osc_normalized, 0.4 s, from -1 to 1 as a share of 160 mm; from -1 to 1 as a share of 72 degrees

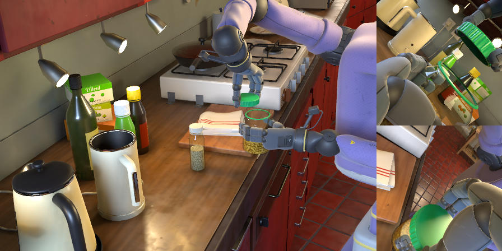R 449 -344 222, 1 0 -100, -100 5 -1, 59, tips 18 4 106, 26 78 107, 7 78 107. L 413 -338 129, -28 -96 1, -96 28 0, 71, tips 17 6 105, 26 -81 108, 7 -81 108. Camera 1391 261 666, -69 -59 -42, -63 77 -5

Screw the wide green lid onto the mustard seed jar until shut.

[-0.161, 0.077, -0.080, -0.001, -0.002, 0.269, -0.08, -0.011, 0.002, -0.001, 0.000, 0.000, 0.000, 0.000, 0.000, 0.000, 0.000, 0.000, 0.000, 0.000, 0.000, 0.000, -0.36, 0.000, 0.000, 0.000, 0.000, 0.000, 0.000, 0.000, 0.000, 0.000]
